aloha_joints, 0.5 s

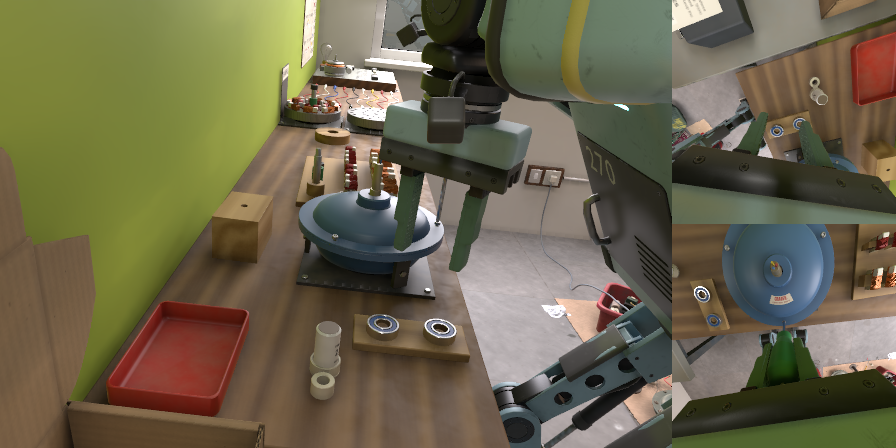R joints 147 20 -94 122 -65 82 92, 340 -33 211, 0 0 -100, 11 -99 0, 27. L joints 150 61 -109 127 -74 88 123, 400 268 183, 2 0 -100, 87 -50 2, 45. Torso joints 374. Base. Camera 484 689 387, 1 -91 -42, -99 -5 9
[2.627, 1.070, -1.901, 2.220, -1.289, 1.530, 2.149, 0.41, 2.561, 0.354, -1.644, 2.121, -1.137, 1.426, 1.609, 0.24, 0.374, 0.000, 0.000, 0.000]

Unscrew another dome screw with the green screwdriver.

[2.626, 1.069, -1.901, 2.220, -1.289, 1.530, 2.149, 0.41, 2.419, 0.354, -1.517, 2.123, -1.208, 1.545, 0.542, 0.00, 0.374, 0.000, 0.000, 0.000]
